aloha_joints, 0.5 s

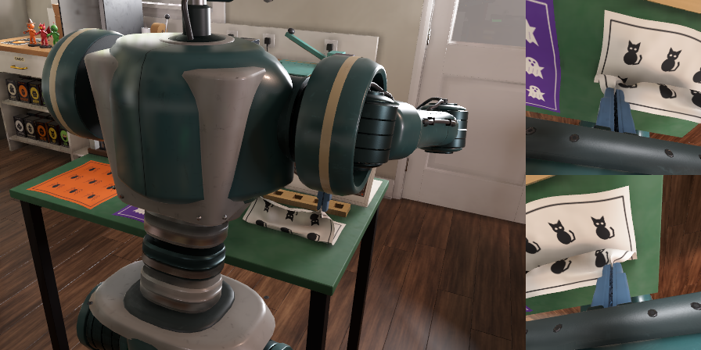R joints 76 19 -97 77 91 -83 57, 456 -73 84, -23 0 -97, 1 -100 0, 2. L joints 74 24 -93 81 88 -85 57, 456 97 87, -22 -1 -98, 1 -100 0, 2. Torso joints 460. Base. Camera -526 -364 634, 82 38 -42, 43 -90 2
[1.294, 0.419, -1.621, 1.406, 1.534, -1.485, 0.996, 0.02, 1.335, 0.340, -1.694, 1.347, 1.596, -1.449, 0.997, 0.02, 0.460, 0.000, 0.000, 0.000]

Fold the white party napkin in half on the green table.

[1.290, 0.402, -1.616, 1.363, 1.550, -1.496, 0.967, 0.00, 1.331, 0.322, -1.692, 1.301, 1.613, -1.463, 0.968, 0.00, 0.460, 0.000, 0.000, 0.000]
